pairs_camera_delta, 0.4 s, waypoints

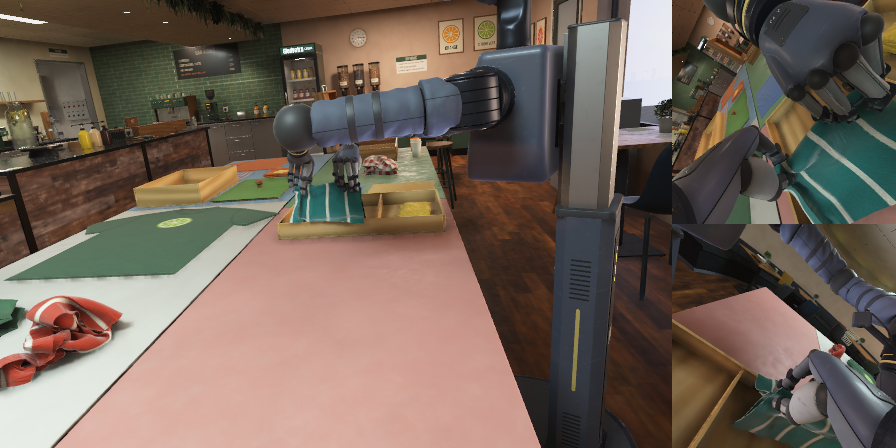R 53 -107 1318, 6 99 8, -18 9 -98, 0, tips 15 36 125, 21 50 126, 9 52 126, -13 48 122, -28 49 109. L -95 -98 1342, -10 95 31, -16 29 -94, 1, tips 16 -37 124, 22 -53 126, 7 -52 125, -13 -48 122, -28 -49 110. Base. Camera 1203, -10 -95 -28

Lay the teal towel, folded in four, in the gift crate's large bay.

R: position x=+19 y=+41 z=+99 rotation rx=-2.8 ry=-1.1 rz=+0.1 grip=-1 thumb thumb_x=+6 thumb_y=+43 thumb_z=-24 index index_x=-3 index_y=-25 index_z=-13 middle middle_x=-4 middle_y=-13 middle_z=-7 ring ring_x=+0 ring_y=-1 ring_z=+0 little little_x=+0 little_y=+0 little_z=+0 | L: position x=+19 y=+40 z=+100 rotation rx=+1.0 ry=-2.2 rz=+2.3 grip=-1 thumb thumb_x=+5 thumb_y=-41 thumb_z=-23 index index_x=-3 index_y=+25 index_z=-12 middle middle_x=-2 middle_y=+11 middle_z=-6 ring ring_x=+1 ring_y=+0 ring_z=+0 little little_x=+0 little_y=+0 little_z=+0 | base forward=+0 left=+0 turn_left=+0.0
